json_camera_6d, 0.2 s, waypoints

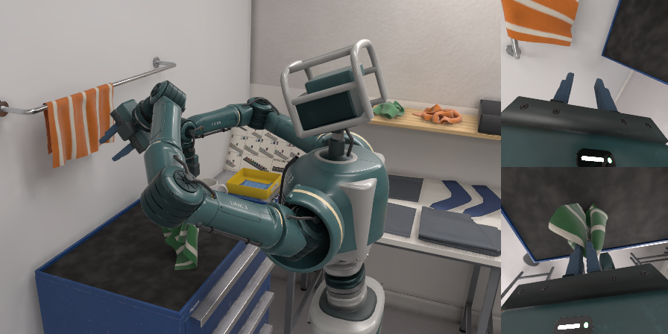R -189 91 1444, -2 93 37, 34 -35 87, 8. L -325 -45 1189, -72 48 50, 58 81 6, 40. Base. Camera 973, 2 -93 -37
{"right": {"position": [-0.189, 0.091, 1.444], "rotation": [-0.939, -0.143, 0.312, 0.343, -0.346, 0.873], "gripper": 0.008}, "left": {"position": [-0.325, -0.045, 1.189], "rotation": [0.377, -0.337, 0.863, 0.585, 0.809, 0.060], "gripper": 0.040}, "base": [0.000, 0.000, 0.000]}

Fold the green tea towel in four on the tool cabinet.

{"right": {"position": [-0.179, 0.070, 1.448], "rotation": [-0.937, -0.146, 0.317, 0.349, -0.346, 0.871], "gripper": 0.006}, "left": {"position": [-0.325, -0.046, 1.189], "rotation": [0.377, -0.336, 0.863, 0.584, 0.809, 0.060], "gripper": 0.040}, "base": [0.000, 0.000, 0.000]}
